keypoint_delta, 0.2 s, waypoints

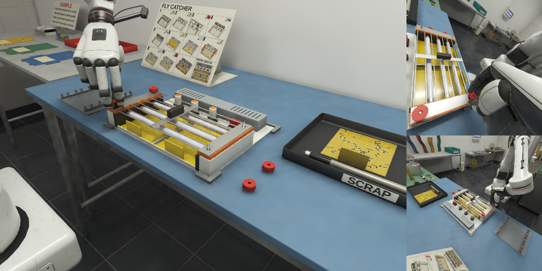R -234 298 704, 1 100 -1, 12 -1 -99, 16, tips 17 47 176, 34 82 177, 8 86 178, -15 61 79, -31 59 72. Base. Camera 380, 1 50 86, 100 -1 0

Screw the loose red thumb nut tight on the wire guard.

R503500499506499486485500518t508522493i499495498m500489495r500500499l501500500 B500500500
